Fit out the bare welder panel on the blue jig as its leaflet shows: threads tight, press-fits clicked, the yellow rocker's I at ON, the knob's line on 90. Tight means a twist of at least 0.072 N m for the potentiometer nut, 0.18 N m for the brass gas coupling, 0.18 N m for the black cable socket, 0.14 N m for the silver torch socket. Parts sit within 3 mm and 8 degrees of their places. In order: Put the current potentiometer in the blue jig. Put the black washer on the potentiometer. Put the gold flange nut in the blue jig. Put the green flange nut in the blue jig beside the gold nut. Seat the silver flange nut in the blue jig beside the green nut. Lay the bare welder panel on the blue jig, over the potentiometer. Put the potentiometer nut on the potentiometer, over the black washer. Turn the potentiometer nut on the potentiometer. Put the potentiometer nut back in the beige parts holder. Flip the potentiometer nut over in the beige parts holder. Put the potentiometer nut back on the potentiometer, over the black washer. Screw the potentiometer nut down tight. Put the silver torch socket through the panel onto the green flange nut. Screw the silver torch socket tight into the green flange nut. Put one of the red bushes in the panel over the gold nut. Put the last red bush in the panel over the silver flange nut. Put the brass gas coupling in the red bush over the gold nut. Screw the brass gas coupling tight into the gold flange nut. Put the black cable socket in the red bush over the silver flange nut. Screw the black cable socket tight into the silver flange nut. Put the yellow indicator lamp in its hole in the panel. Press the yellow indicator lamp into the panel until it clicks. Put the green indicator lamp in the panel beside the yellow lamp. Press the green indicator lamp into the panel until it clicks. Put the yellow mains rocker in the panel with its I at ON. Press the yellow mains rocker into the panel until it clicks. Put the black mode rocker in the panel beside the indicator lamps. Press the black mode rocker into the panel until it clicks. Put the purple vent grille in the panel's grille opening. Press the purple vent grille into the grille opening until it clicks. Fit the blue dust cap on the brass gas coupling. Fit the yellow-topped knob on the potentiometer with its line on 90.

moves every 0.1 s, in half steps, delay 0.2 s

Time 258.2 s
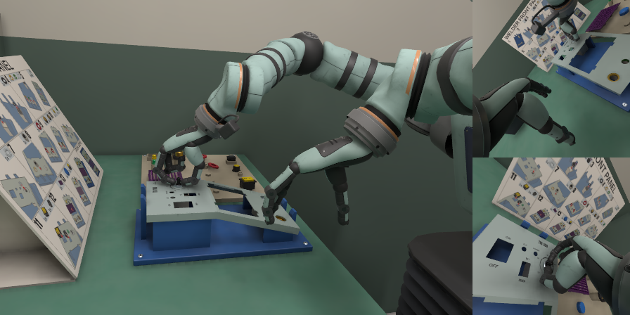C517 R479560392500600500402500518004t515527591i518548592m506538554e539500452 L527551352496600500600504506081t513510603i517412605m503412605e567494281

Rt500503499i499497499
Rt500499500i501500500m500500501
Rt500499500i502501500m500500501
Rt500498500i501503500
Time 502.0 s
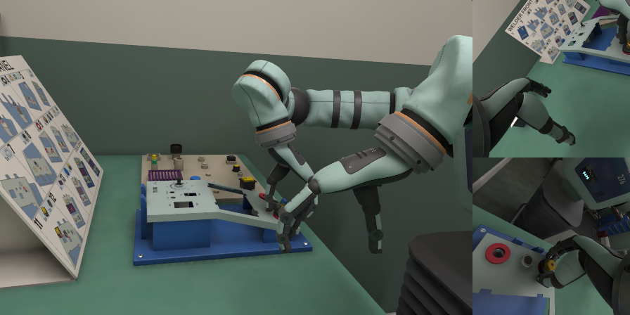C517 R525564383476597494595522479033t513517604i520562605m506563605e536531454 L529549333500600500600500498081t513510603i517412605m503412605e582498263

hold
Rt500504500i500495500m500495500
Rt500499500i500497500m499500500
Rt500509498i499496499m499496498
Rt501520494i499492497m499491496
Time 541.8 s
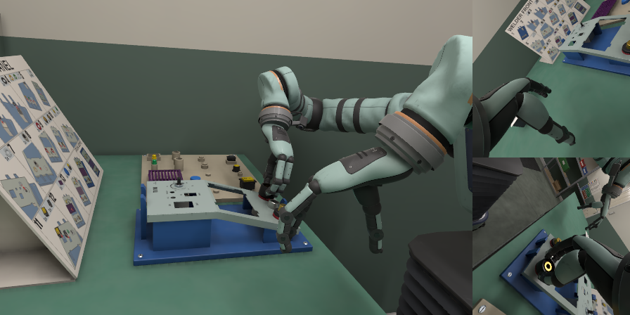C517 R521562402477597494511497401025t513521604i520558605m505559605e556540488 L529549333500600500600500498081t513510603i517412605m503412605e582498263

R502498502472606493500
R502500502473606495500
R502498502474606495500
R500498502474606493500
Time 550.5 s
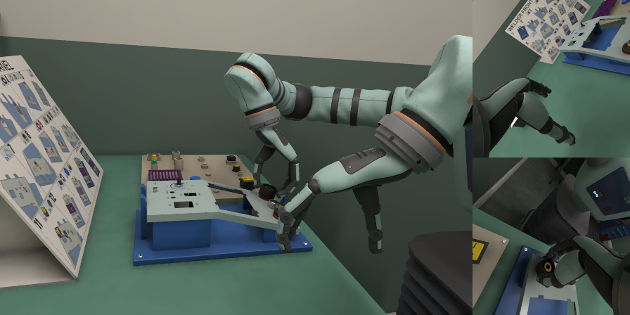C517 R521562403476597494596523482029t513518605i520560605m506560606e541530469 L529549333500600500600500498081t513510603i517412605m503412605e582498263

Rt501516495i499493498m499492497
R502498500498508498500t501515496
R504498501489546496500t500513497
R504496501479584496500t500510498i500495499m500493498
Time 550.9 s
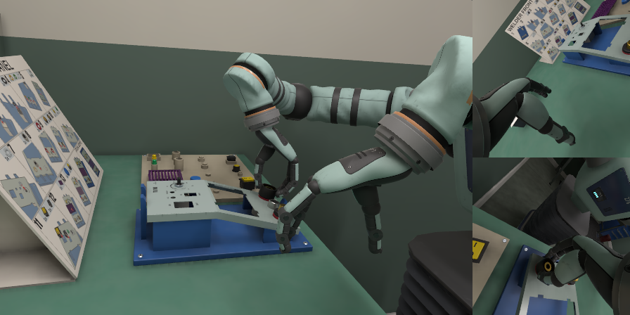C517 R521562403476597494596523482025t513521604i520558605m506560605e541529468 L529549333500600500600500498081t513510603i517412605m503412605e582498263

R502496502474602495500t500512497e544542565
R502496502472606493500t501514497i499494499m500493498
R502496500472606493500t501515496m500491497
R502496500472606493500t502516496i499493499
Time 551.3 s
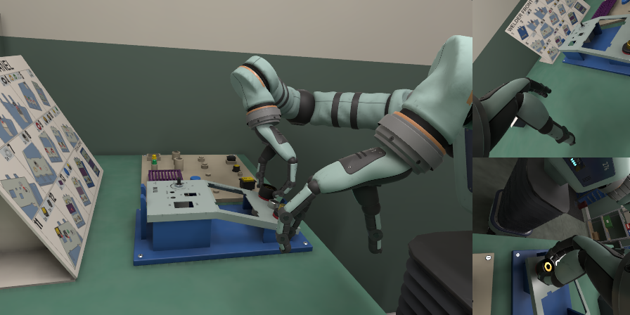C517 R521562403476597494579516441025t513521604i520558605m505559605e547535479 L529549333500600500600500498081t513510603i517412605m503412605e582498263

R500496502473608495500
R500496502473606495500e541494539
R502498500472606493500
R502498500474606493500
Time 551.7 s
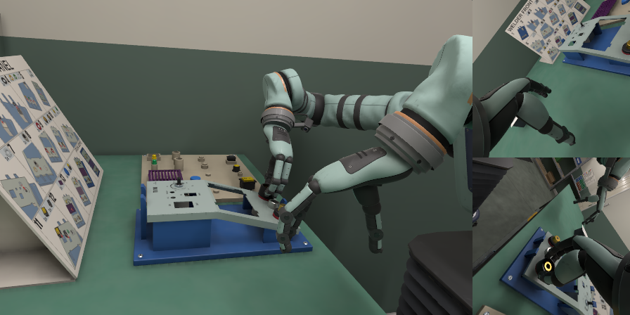C517 R521562403477597495511497401025t513521604i520558605m506559605e559536492 L529549333500600500600500498081t513510603i517412605m503412605e582498263

R502498502474606495500
R500498502473608495500
R500496502472608493500
R500496502476600495500
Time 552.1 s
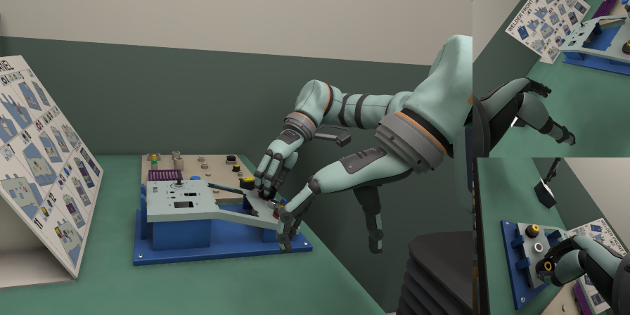C517 R521563402477597495436481425025t513522604i521559605m506560605e560537493 L529549333500600500600500498081t513510603i517412605m503412605e582498263

R500496502488562500500
R502494502498522502500
hold
hold
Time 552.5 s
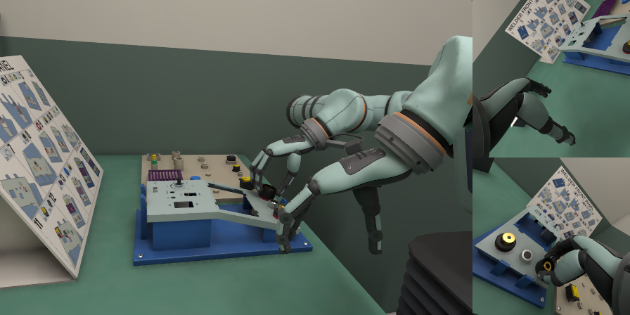C517 R521562402476597493403476495025t514521605i521558605m506559605e549537480 L529550333500600500600500498081t513510603i517412605m503412605e582498263

R503496504500498500500t499512497i499494498m499493498
R503496504502492500500t500504499i500498499m500498499
R503496504506476501500t500499500i500501500m500501500
R502496502511458504500t500499500i500501500m500501500
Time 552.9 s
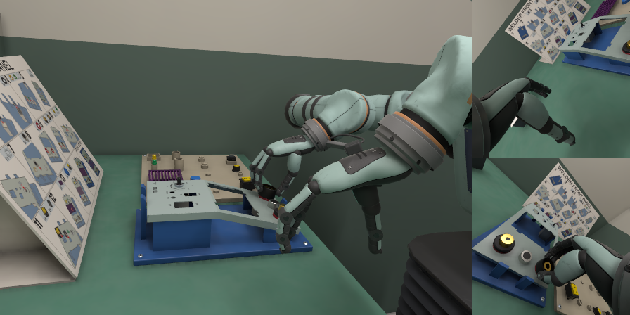C517 R521562402476597493403476497025t514521605i521558605m506559605e548537480 L529549333500600500600500498081t513510603i517412605m503412605e582498263

R502496502517432505500t499498500i500502500m500502500
R500496502524410505500t499498500i500502500m500502500
R500496502524400507500t499496500i500503500m500504500e554494552
R502496502522398508500t500497500i500503500m500503500
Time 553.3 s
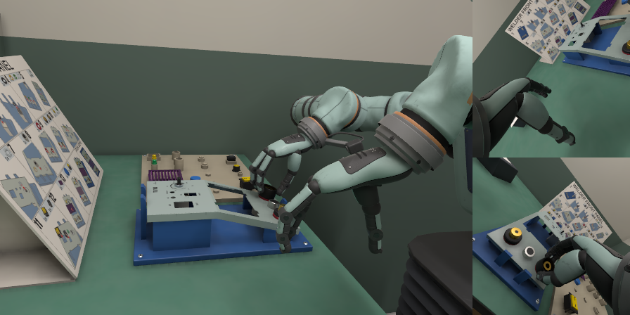C517 R521562402477597494409477465029t515519605i521561605m505561605e554538487 L529549333500600500600500498081t513510603i517412605m503412605e582498263

R500496500522398508500m500501500
R498496500522400508500t500499500i499500500m500499500
R498494500522400508500t499499500e475508479
R500494498524400505500
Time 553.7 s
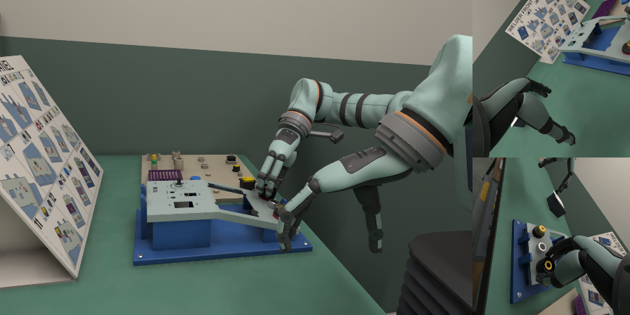C517 R521563403477597495461486409035t514516605i521564605m506565605e562535495 L529549333500600500600501498081t513510603i517412605m503412605e582498263

R502496498524400505500
R504496499524400507500
R502494500524400507500
R502494498526400505500
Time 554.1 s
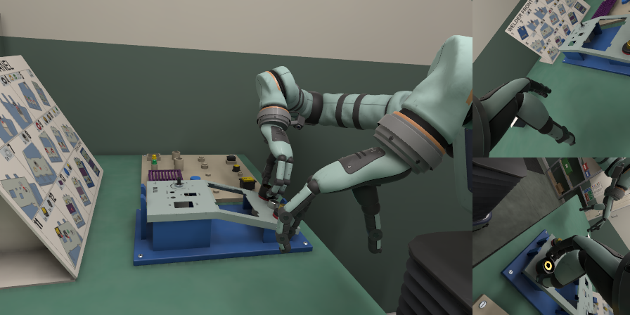C517 R521563403477597494534503406035t513516605i520563605m505563605e555536488 L529549333500600500600500498081t513510603i517412605m503412605e582498263

R502496498526398505500
R502496498524406507500
R502494498513442505500
R502494500504480501500
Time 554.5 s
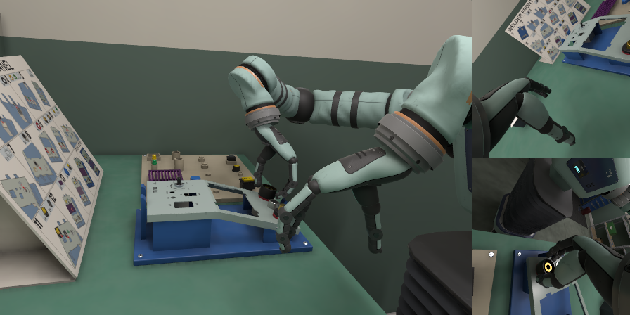C517 R521562403477597494588518457035t513516605i520563605m505563605e544532474 L529549333500600500600500498081t513510603i517412605m503412605e582498263

R502496502502496500500
hold
Rt499503500i500497500m500497500
Rt499505500i500495500m500495500
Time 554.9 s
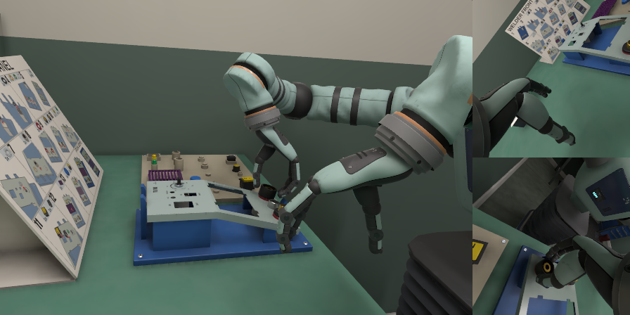C517 R521562403477597494596522482035t513516605i520563605m505563605e541529469 L529549333500600500600500498081t513510603i517412605m503412605e582498263

Ri500495500m500495500
Rt500505500i500495500m500495500
Rt500499500i500495500m500499500
Rt500505499i500498500m500497499
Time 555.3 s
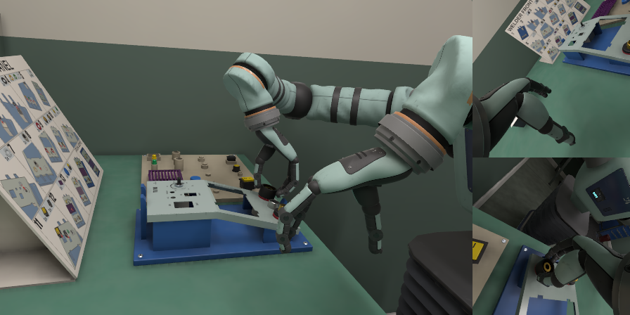C517 R521562403477597494596522482029t513518605i520559605m505560606e541529469 L529549333500600500600500498081t513510603i517412605m503412605e582498263

Rt501516496i499494498m500492497
Rt502522493i499492497m499490496
R502498500498508500500t502520494
R502498502489544498500t502520494i499491497m499490496
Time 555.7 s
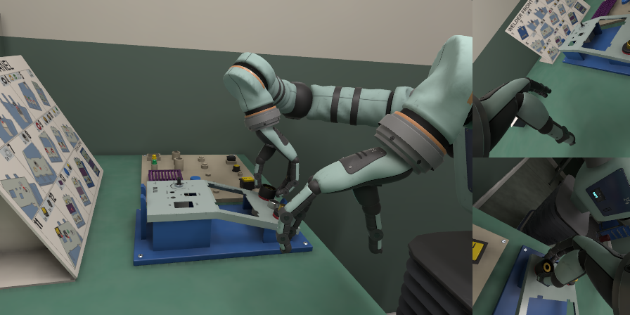C517 R521562403477597494596522482026t513519605i520557606m506558605e541529469 L529549333500600500600500498081t513510603i517412605m503412605e582498263

R502498502478584494500
R502498502474602495500t501521494i498490498m500489497
R502496502472606493500t502523493i498489498m500488496e550534567
R500496500472608493500t502526491i498488497m500487495
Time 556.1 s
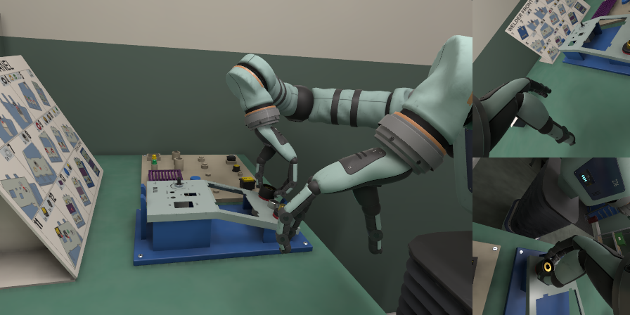C517 R521562403476597494585518450024t513520604i520557605m505558605e545532475 L529549333500600501600500498081t513510603i517412605m503412605e582498263

R500498500472608493500t503526490i498487496m500485494
R500498502473606495500
R500498502473606495500e542492538
R500498502473606495500
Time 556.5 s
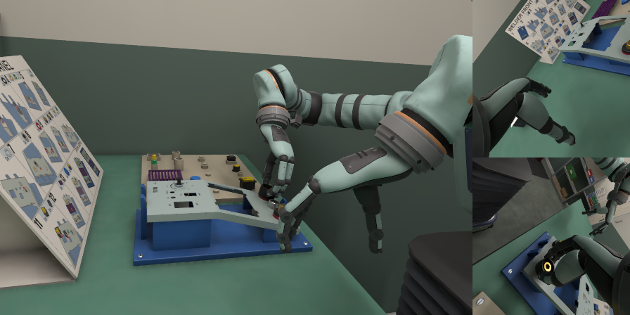C517 R521562402477597495521500402024t513521604i520557605m505558605e556536490 L529549333500600500600500498081t513510603i517412605m503412605e582498263

R500498502474606493500
R502498502474606493500
R500498502473608495500
R500498502472608493500
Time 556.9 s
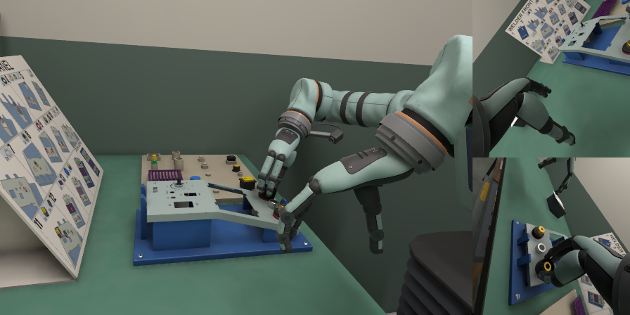C517 R521562402477597495444482419024t513522604i520557605m506559605e562534495 L529549333500600500600500498081t513510603i517412605m503412605e582498263

R501498504476600495500
R501496504487562498500
hold
hold
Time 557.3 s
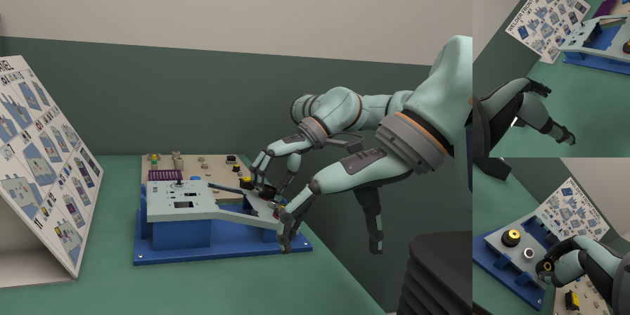C517 R521562402477597493404476487024t512522604i521557605m506559605e550537482 L529550333500600500600500498081t513510603i517412605m503412605e582498263

hold
hold
R502496502500500500500t507526491
hold
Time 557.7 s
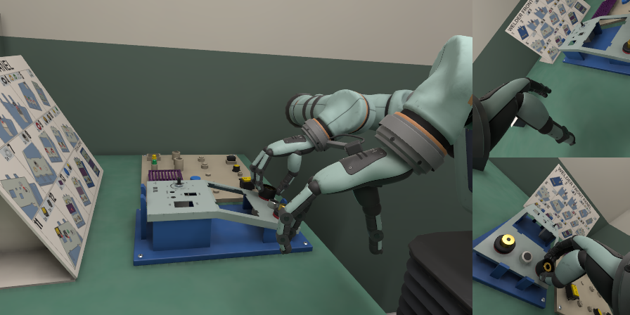C517 R521562402476597493403476496024t510521604i521556605m506559605e548536480 L529549333500600501600500498081t513510603i517412605m503412605e582498263

hold
hold
R502496502500500500500
Rt508527491
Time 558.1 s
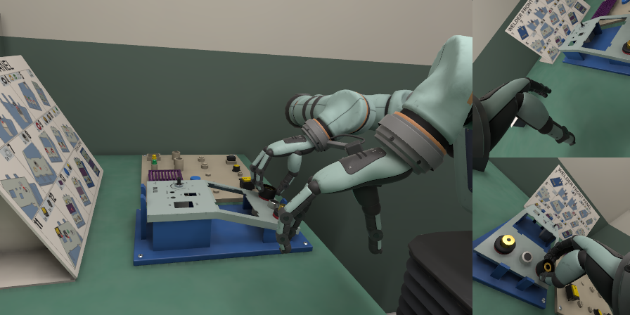C517 R521562402476597493403475496024t510521604i520556605m506559605e548537479 L529549333500600500600500498081t513510603i517412605m503412605e582498263

hold
hold
R502496502500500500500
Rt509527490
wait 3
Rt506516496i499493498m499491497
Rt501501500i500499500m500499500
Rt500499500i500501500m500501500
Rt500499500i500502500m500502500
Rt500499500i499502500m500502500
Rt500498500i500503500m500502500
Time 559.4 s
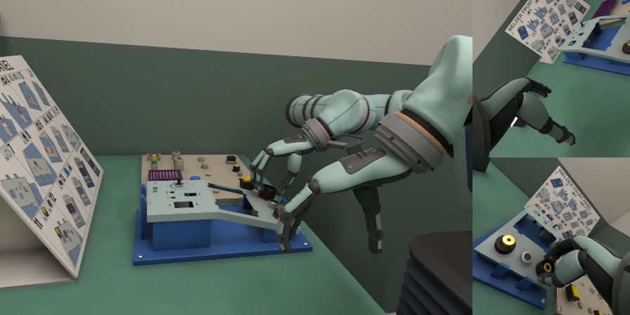C517 R521562402476597493403475495027t510519605i521557605m506560606e548537480 L529549333500600500600500498081t513510603i517412605m503412605e582498263

Rt501495500i499505500m500504500
Rt502496500m499502500
Rt502498500
Rt502500500
R502498500506484499500
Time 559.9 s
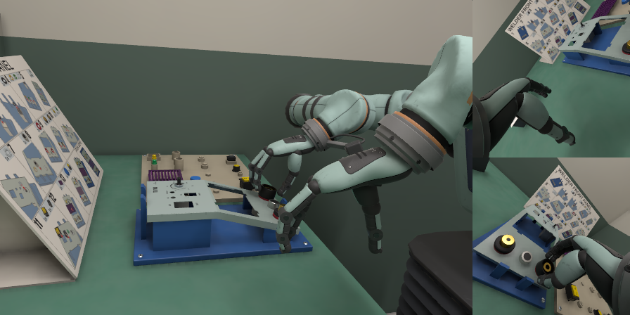C517 R521562402476597493403475496036t510515605i520562605m506564606e548537480 L529549333500600500600500498081t513510603i517412605m503412605e582498263

R503498504515448501500t501501500
R504498507522416506500
R504496507524404507500
R501494504522402508500
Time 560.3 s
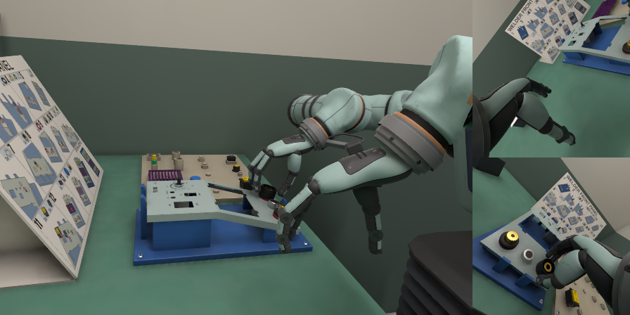C517 R521563402477597494406477477036t512515605i520563605m505564606e552537484 L529550333500600501600500498081t513510603i517412605m503412605e582498263

R500496500522402506500
R500496500522404506500
R498494500522404506500
R500494500517420505500
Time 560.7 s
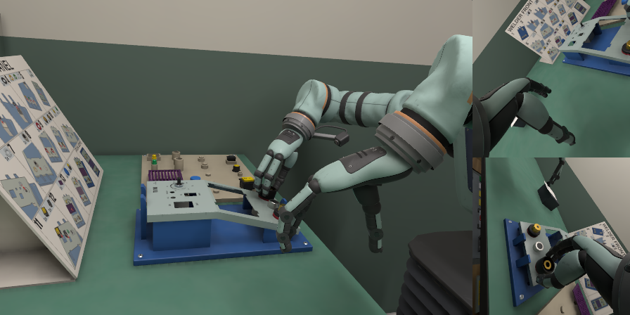C517 R521563403477597495448483416036t512515605i520564605m505564606e562533495 L529549333500600500600500498081t513510603i517412605m503412605e582498263

R502494498507458503500
hold
hold
hold
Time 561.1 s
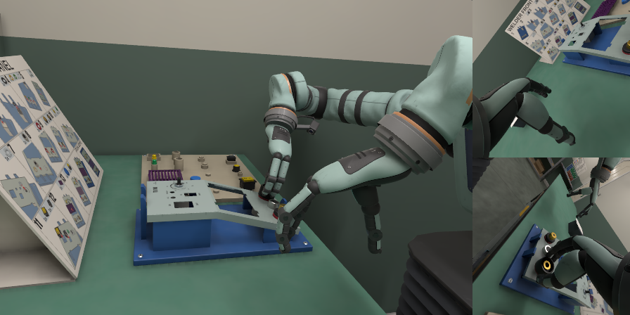C517 R520562403476597494499493400036t512515605i520564605m505564606e560533493 L529550333500600500600500498081t513510603i517412605m503412605e582498263

Rt500505500i500495500m500494500
hold
Rt500505500i500495500m500494500
Rt500505500i500500499m500499499
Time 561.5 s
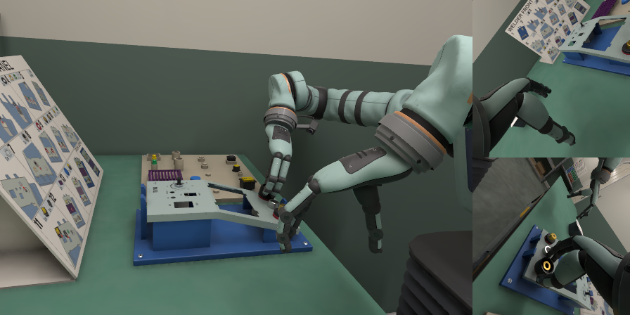C517 R521562403476597493500493400034t513516605i520563605m505563606e560533493 L529549333500600500600500498081t513510603i517412605m503412605e582498263

Rt500503499i500497499m500497498
Rt501514496i499493498m500492497
Rt502522492i499487497m500487495
Rt503525491i498486497m499485495
R502496502498512498500t503522492m499487495
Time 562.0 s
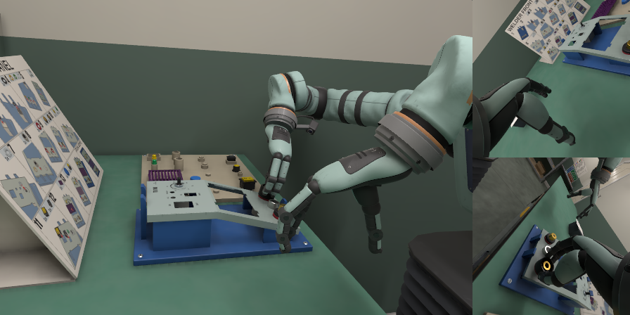C517 R521562403476597494500493400026t512521604i520560605m505560605e560533493 L529549333500600500600500498081t513510603i517412605m503412605e582498263

R502496502493534497500t502516495i498490498m499490497
R502498502489548498500t503517495m500489497
R502498502485554497500t504520494i498488497m500488496e512504510
R502496502485556497500t506523492i498487496m500486495
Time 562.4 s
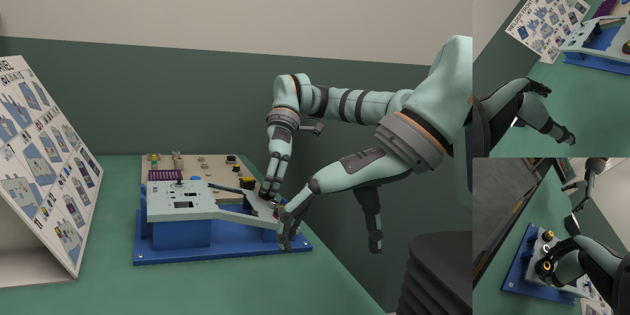C517 R521562403476597494483490402025t510522604i520559605m505559605e561532494 L529549333500600500600500498081t513510603i517412605m503412605e582498263

R500496502487558497500t509524491
R500496500487558497500m499485494
R500496502485558497500t512524492
R500496502487546498500
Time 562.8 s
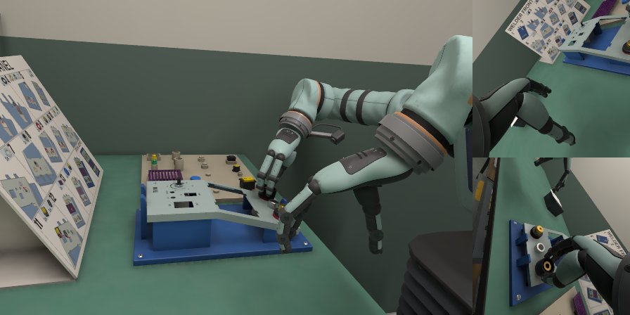C517 R521562402477597494445482419023t506523603i522557605m506559605e563532496 L529549333500600500600500498081t513510603i517412605m503412605e582498263

R500496502494524501500t514524492
Rt516524491
hold
Rt515524491i496487497m500488496
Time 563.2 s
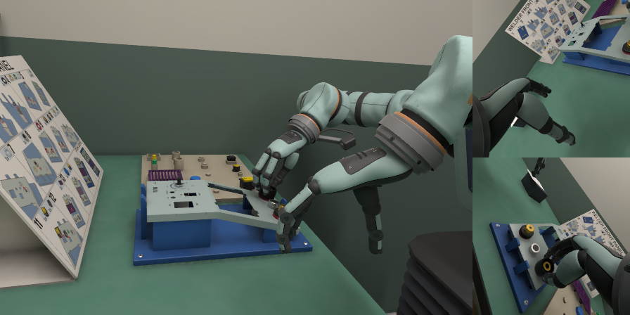C517 R521562402476597493426477437022t506523603i522557605m505557605e560534493 L529549333500600500600500498081t513510603i517412605m503412605e582498263

R504496499t509514496i498492498m500494498
Rt500501500i500499500m500499500
Rt499499500i501500500m500501500
Rt500498500i500501500m500502500
Rt501498500i500502500m500502500
Rt501498500i500502500m500502500
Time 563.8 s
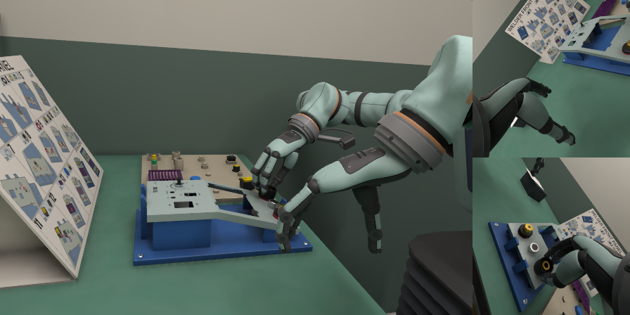C517 R521562403476597494426477437024t506522604i522559605m504558605e560534493 L529549333500600500600500498081t513510603i517412605m503412605e582498263

Rt501497500i500503500m500502500
Rt500498500i500501500
R502494500t501497500i499499499
R504488501t504498501i499499500
R506482501t505499501i499499500m501500500
